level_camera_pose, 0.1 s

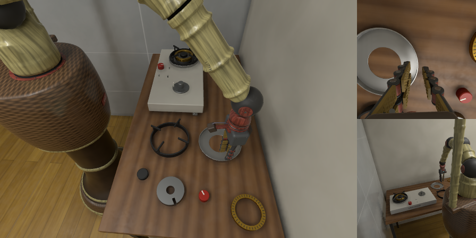R 169 622 344, -1 100 0, 6 0 -100, 24. Base. Camera 1501, -2 77 64, 100 3 0
R542656336499600500506500400024 B500500500

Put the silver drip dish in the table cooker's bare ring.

R543659335500600500506500400024
